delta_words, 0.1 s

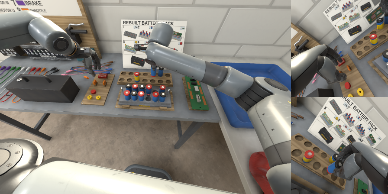R 46 357 502, 1 100 0, 6 0 100, 24, tips 16 27 123, 25 67 124, 6 68 124, -13 40 59. L -248 332 432, 0 100 -1, -6 -1 -100, 37, tips 17 -20 124, 26 -74 125, 6 -74 124, -13 -40 66. Base. Head 9 52. Camera 496, 0 78 62, 100 0 0

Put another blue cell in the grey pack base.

R right 2 up 29 near 23 tipaway 0 close 14t502514497i499493498m500493498r500500500 L right 0 open 1t500500500i500500500m500500500r500500499
